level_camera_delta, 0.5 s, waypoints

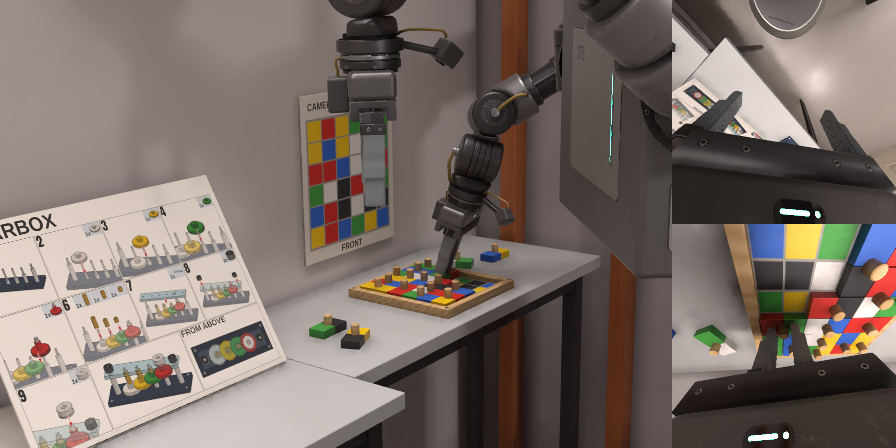R 181 503 1766, -28 95 13, -43 0 -90, 20. L 33 209 1056, 0 100 0, 0 0 -100, 110. Base. Camera 539, -1 23 97, 100 3 0

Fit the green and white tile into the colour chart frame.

R503476508499499499508 L500500500 B500500500
